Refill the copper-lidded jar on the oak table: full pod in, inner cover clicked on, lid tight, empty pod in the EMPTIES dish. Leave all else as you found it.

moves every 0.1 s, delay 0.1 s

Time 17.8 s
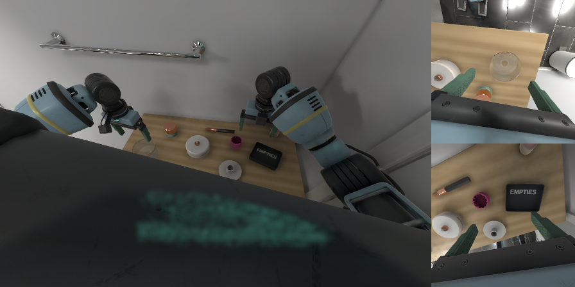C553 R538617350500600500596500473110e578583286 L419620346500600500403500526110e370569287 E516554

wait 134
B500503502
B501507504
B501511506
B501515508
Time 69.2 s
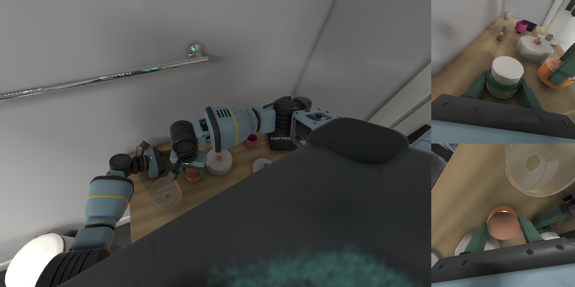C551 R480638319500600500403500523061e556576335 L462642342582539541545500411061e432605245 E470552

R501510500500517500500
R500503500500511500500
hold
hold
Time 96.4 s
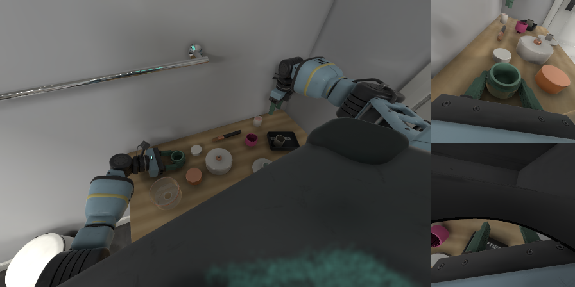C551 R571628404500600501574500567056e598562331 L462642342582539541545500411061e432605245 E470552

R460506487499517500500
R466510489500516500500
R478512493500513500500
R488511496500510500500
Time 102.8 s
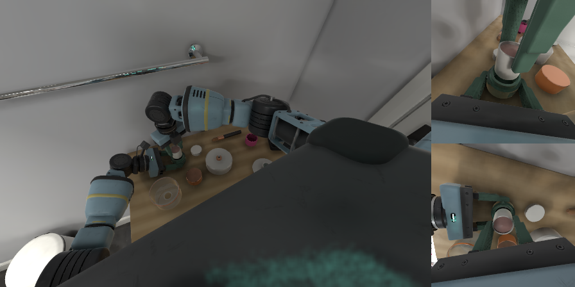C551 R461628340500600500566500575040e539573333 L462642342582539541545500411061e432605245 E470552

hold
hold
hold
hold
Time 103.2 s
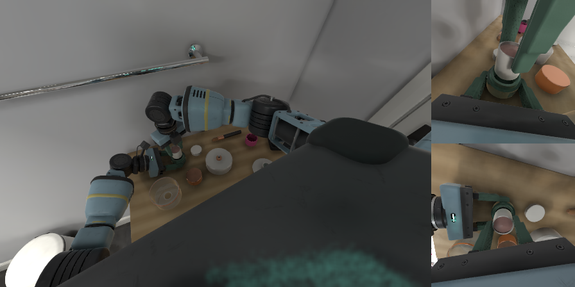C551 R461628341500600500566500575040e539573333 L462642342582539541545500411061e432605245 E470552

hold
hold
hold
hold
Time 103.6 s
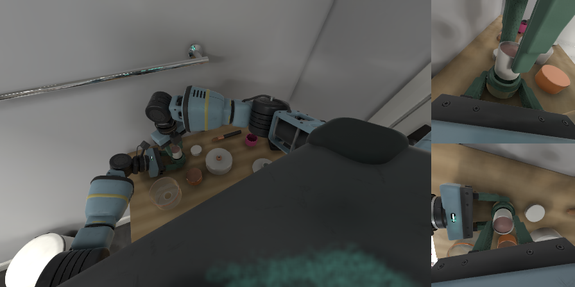C551 R461628341500600500566500575040e539573333 L462642342582539541545500411061e432605245 E470552

hold
R500501500
R500502501
R500503500
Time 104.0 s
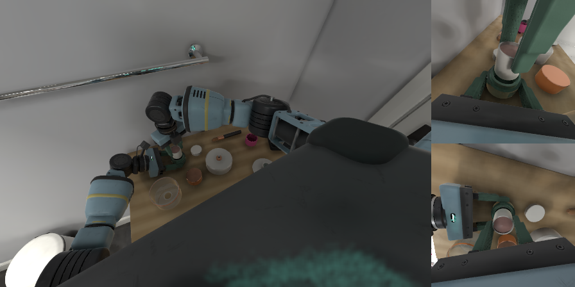C551 R461628341500600500566500575040e539573333 L462642342582539541545500411061e432605245 E470552

R500504500
R500504500
R500503500
hold
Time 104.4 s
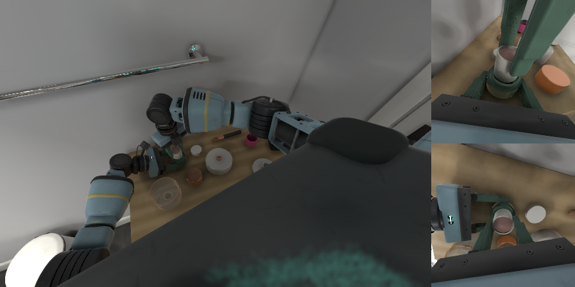C551 R461630341500600500566500575040e539574332 L462642342582539541545500411061e432605245 E470552

hold
hold
hold
hold
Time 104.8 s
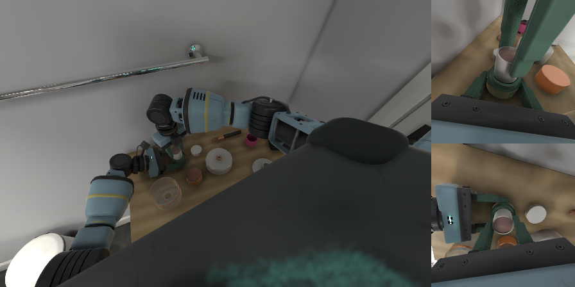C551 R461630341500600500566500575040e539574332 L462642342582539541545500411061e432605245 E470552

hold
hold
hold
hold
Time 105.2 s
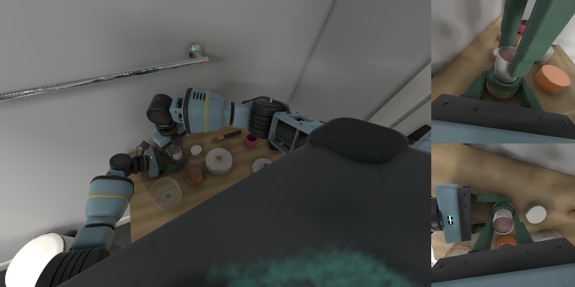C551 R461630341500600500566500575040e539574332 L462642342582539541545500411061e432605245 E470552

hold
hold
hold
R500505500
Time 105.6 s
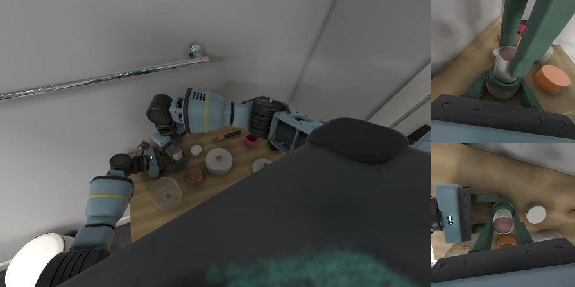C551 R461630341500600500566500575040e539574332 L462642342582539541545500411061e432605245 E470552

R500510500
R500512500
R500510500
R500509500
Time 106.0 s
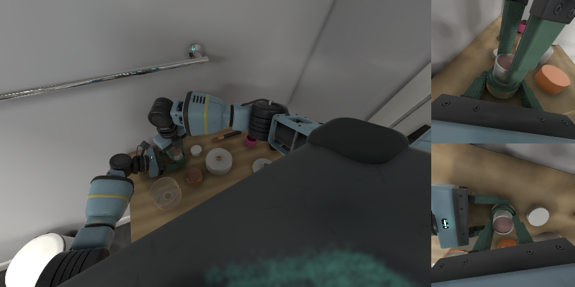C551 R461634341500600500566500575040e538576331 L462642342582539541545500411061e432605245 E470552

R500507500
hold
R500501500500500500516
hold
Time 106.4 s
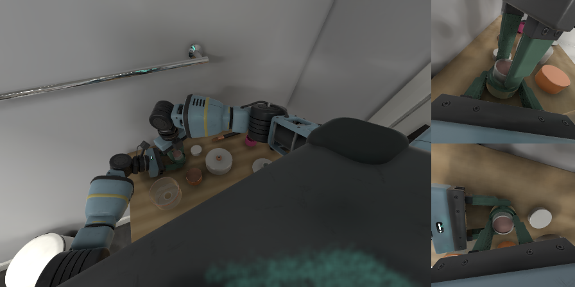C551 R461636341500600500566500575047e538577331 L462642342582539541545500411061e432605245 E470552

R500501500
hold
hold
R500496500500498500500
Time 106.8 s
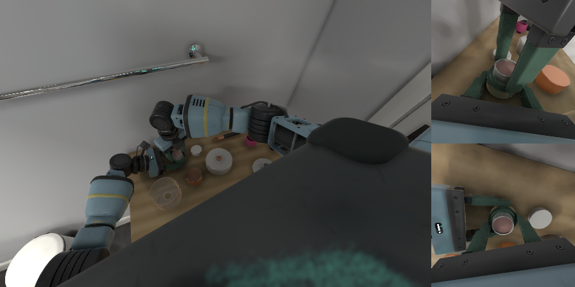C551 R461636341500600500566500575056e538577331 L462642342582539541545500411061e432605245 E470552

R500492500500495500500
R503487502501492500500
R508485505500490500510
R517487511500490500500e516489509
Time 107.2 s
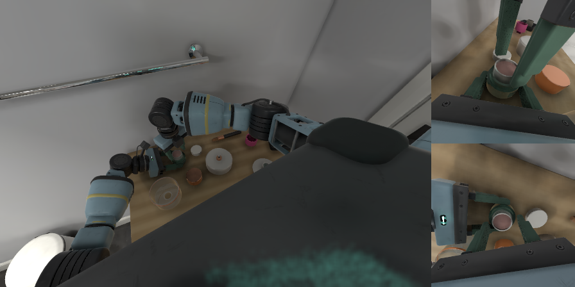C551 R463631342500600500557500582060e540575332 L462642342582539541545500411061e432605245 E470552

R526493516500490500500
R531503519500489500500
R531512519500489500500
R525518515500489500500
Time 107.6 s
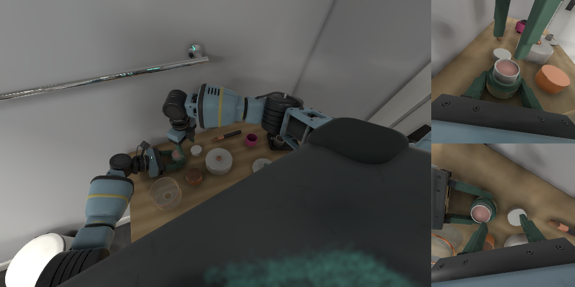C551 R474632349500600500544500590066e551573336 L462643342582539541545500411061e432605245 E470552

R517520511500490499500
R509517506500492500500
R504513503500494500500
hold
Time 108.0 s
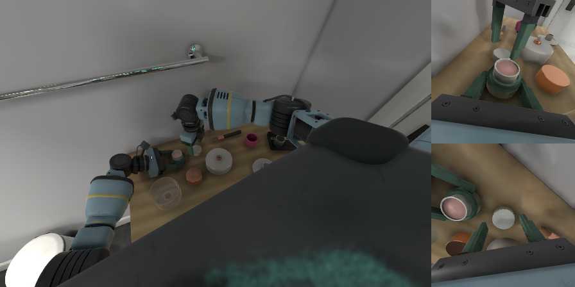C551 R479639353500600500532500595066e555575335 L462642342582539541545500411061e432605245 E470552

R500502500
R500500500
hold
hold
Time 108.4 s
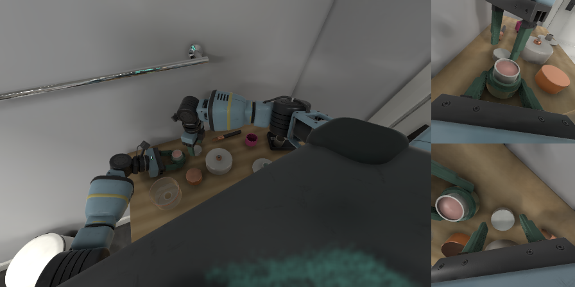C551 R479640353500600500531500595066e555575335 L462642342582539541545500411061e432605245 E470552

hold
hold
hold
hold
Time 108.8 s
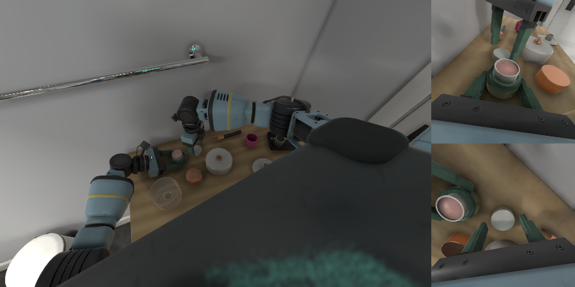C551 R479640353500600500532500595066e555575335 L462642342582539541545500411061e432605245 E470552

hold
hold
hold
hold
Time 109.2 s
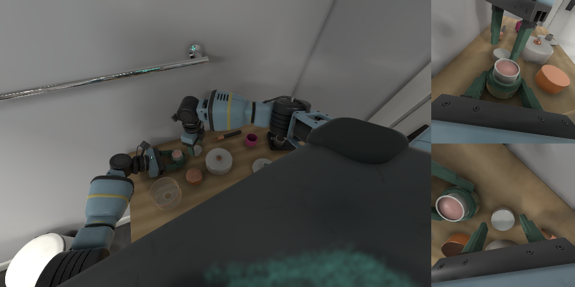C551 R479640353500600500532500595066e555575335 L462642342582539541545500411061e432605245 E470552

hold
hold
R500501500
R500506500
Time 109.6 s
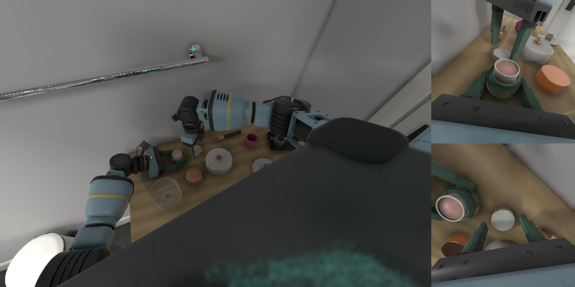C551 R479640353500600500532500595066e555575335 L462642342582539541545500411061e432605245 E470552

R500511500
R500512499
R500509499
R500506500
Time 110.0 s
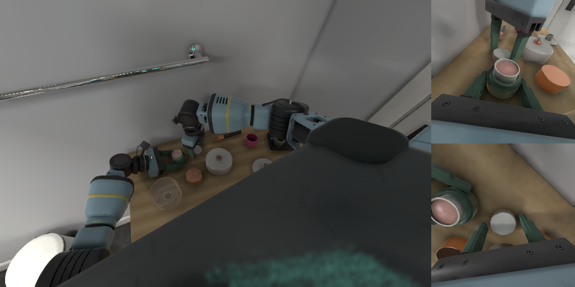C551 R479644352500600500532500595066e554577334 L462642342582539541545500411061e432605245 E470552

R500503501
hold
hold
R500500500500500500460
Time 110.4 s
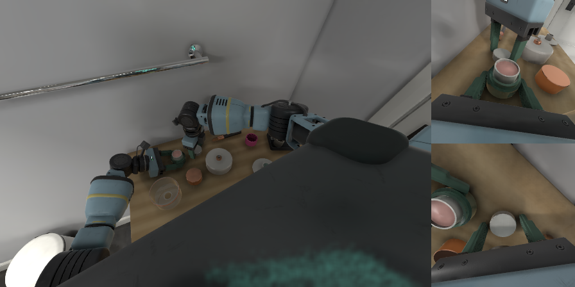C551 R479645353500600500532500595066e554578334 L462642342582539541545500411061e432605245 E470552

R500500500500500500460
R500500500500500500460
R500500500500500500460
R500500500500500500490
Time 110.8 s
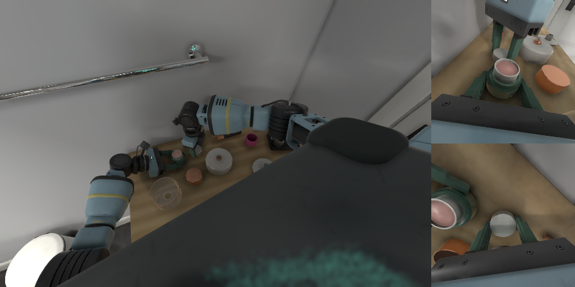C551 R479645353500600500532500595049e554578334 L462642342582539541545500411061e432605245 E470552

R500496500500500500490
R499492500500500500490
R498485499500499500500
R497480497500498500500
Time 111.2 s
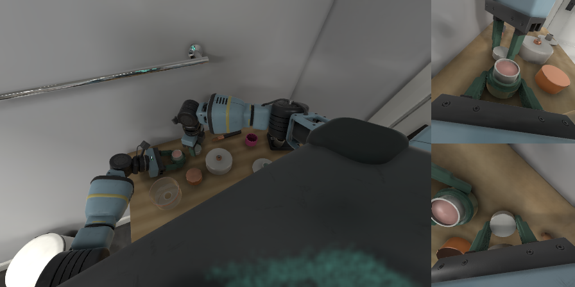C551 R479641352500600500531500595049e554577334 L462642342582539541545500411061e432605245 E470552

R490474493500498500500e494487505
R483473489500497500500
R474476484500496500500
R470484480499497499500
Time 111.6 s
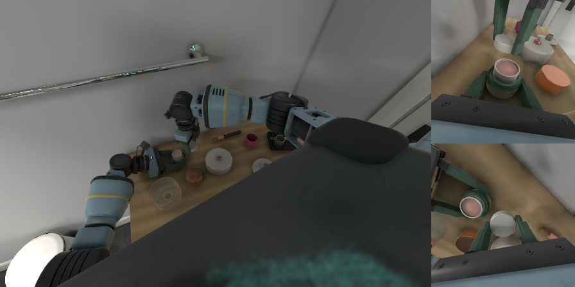C551 R472631348500600501527500596049e549572336 L462642342582539541545500411061e432605245 E470552

R471493481500497499500
R475500485500497500500
R484505490500497501500
R492508494
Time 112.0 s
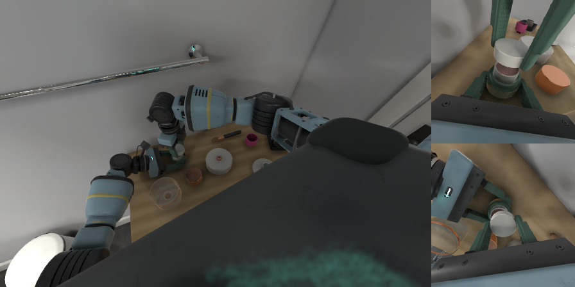C551 R462630341500600500523500597049e539572333 L462642342582539541545500411061e432605245 E470552

R497506498500499500500
hold
hold
hold
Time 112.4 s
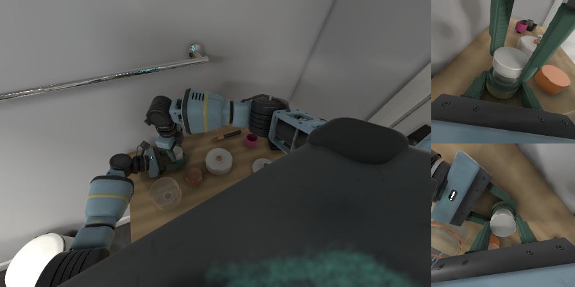C551 R461631340500600500522500598049e538573333 L462642342582539541545500411061e432605245 E470552

hold
hold
hold
hold
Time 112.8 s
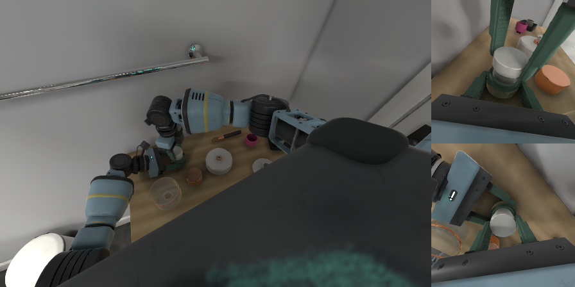C551 R461631340500600500522500598049e538573333 L462642342582539541545500411061e432605245 E470552

hold
hold
R500502500
R500504501500499500500
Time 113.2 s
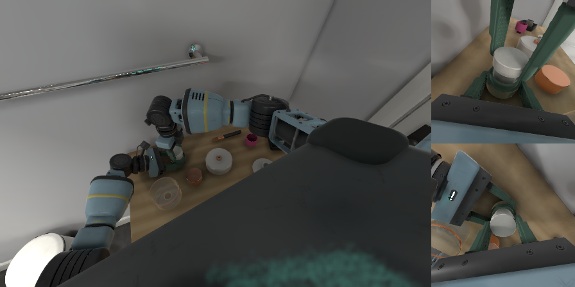C551 R461631341500600500522500598049e538573333 L462642342582539541545500411061e432605245 E470552

R500504501500494500500
R500502501500488500500
R499501500500485500500
R499500499500484500500
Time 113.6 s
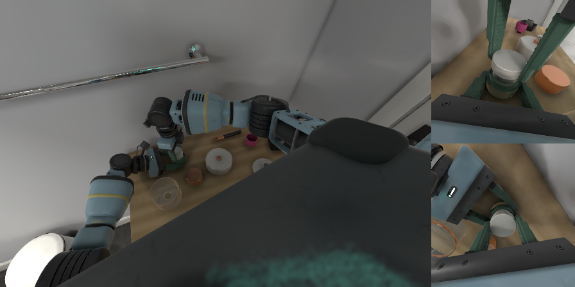C551 R461632341500600500507500600049e538573333 L462642342582539541545500411061e432605245 E470552

R499500498500484500500e500495502
R501500499500484500500
R502501500500485500500
R502501500500485500500
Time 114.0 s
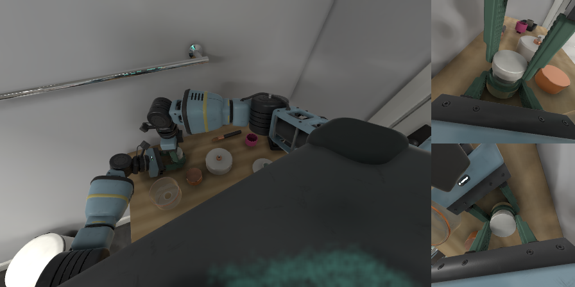C551 R461632340500600500484500599049e538571333 L462642342582539541545500411061e432605245 E470552

R501500500500484500500
R501500501500484500500
R500501501500485500500
R499501500500486500500
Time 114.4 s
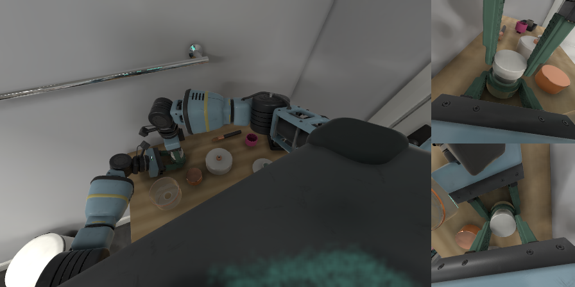C551 R462633341500600500461500592049e539571334 L462642342582539541545500411061e432605245 E470552

R498500500500491500500
hold
hold
hold
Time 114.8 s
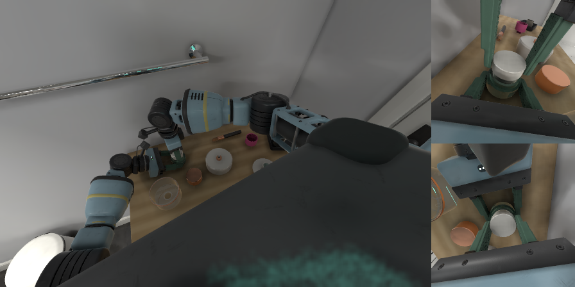C551 R461633341500600500454500589049e538571334 L462642342582539541545500411061e432605245 E470552

hold
hold
hold
R500503500
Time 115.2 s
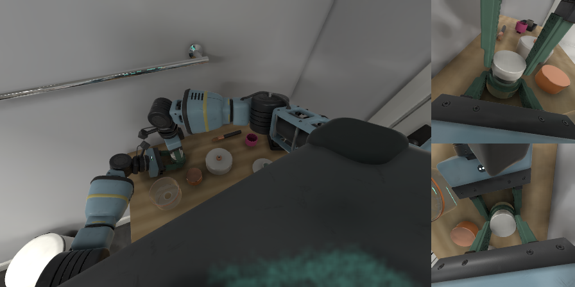C551 R461633341500600501454500589049e538571334 L462642342582539541545500411061e432605245 E470552

R500506499
R500507499
R500505500
R501505500
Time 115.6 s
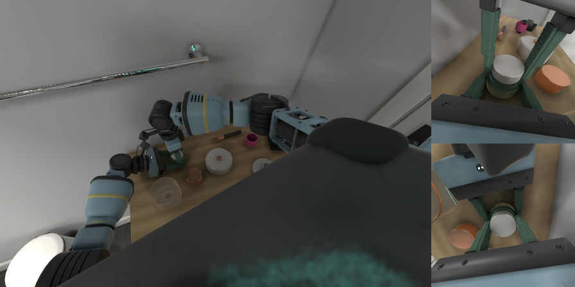C551 R461635340500600500454500589049e538572333 L462642342582539541545500411061e432605245 E470552

R501506500
R501508500
R501510500
R501513500
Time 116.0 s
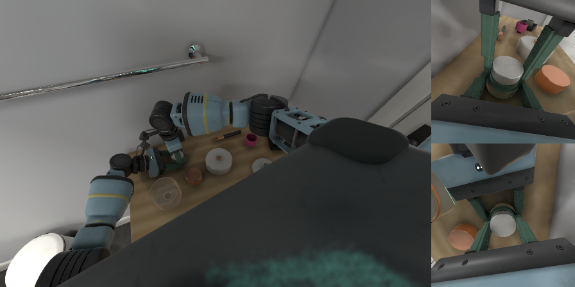C551 R461636341500600501454499589049e538572333 L462642342582539541545500411061e432605245 E470552

R501515500
hold
hold
R501510500
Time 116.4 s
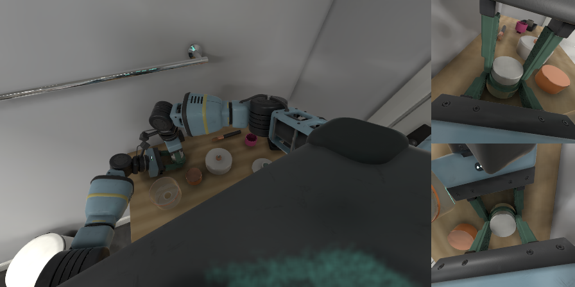C551 R461636341500600501454499589049e537572333 L462643342582539542545500411061e432605246 E470552

R501506500
R501502500
R500500500
R500498500
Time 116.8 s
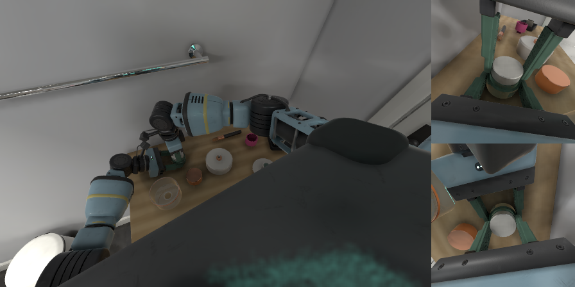C551 R461635340500600501454499589049e538572333 L462642342582539541545500411061e432605245 E470552

R500497500
hold
hold
hold
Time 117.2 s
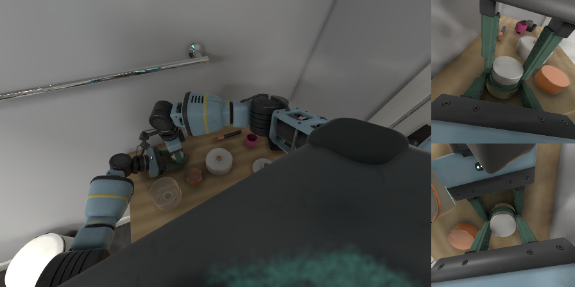C551 R461635340500600501454499589049e538572333 L462642342582539541545500411061e432605245 E470552

hold
hold
hold
hold
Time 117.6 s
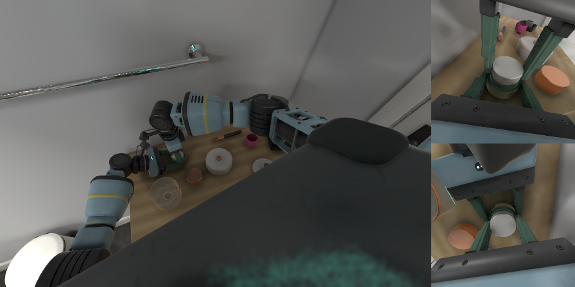C551 R461635340500600501454499589049e538572333 L462642342582539541545500411061e432605245 E470552

hold
hold
hold
hold
